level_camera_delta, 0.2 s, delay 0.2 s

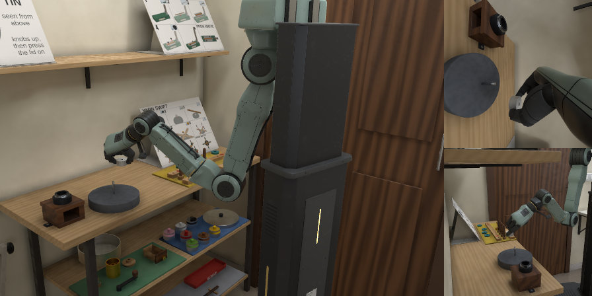R -368 528 1463, -1 75 66, -100 0 -1, 17, tips 20 32 148, 20 82 150, 8 54 75, -13 51 67. Base. Camera 1504, 1 30 95, 100 -2 0

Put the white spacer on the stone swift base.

R477509455499474500485t501515496i502485497m500500500r500500500 B500500500
